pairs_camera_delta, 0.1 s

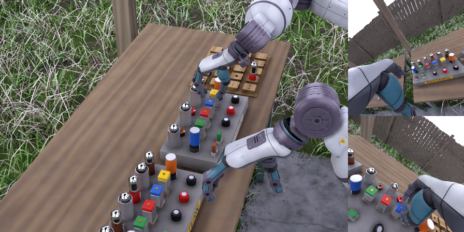R 126 -79 1636, 0 79 61, -95 -20 26, 31, tips 21 32 153, 33 84 155, 9 84 155. L 149 154 1035, 2 79 61, 100 -2 -1, 119, tips 22 14 152, 30 -130 154, 6 -130 154. Base. Camera 1062, -2 -79 -61

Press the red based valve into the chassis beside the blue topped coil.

R: position x=+24 y=-35 z=+18 rotation rx=+0.0 ry=+1.6 rz=+1.2 grip=+15 thumb thumb_x=+0 thumb_y=-8 thumb_z=+0 index index_x=+0 index_y=+8 index_z=+0 middle middle_x=+0 middle_y=+8 middle_z=+0 | L: position x=+0 y=+0 z=+0 | base forward=+0 left=+0 turn_left=+0.0
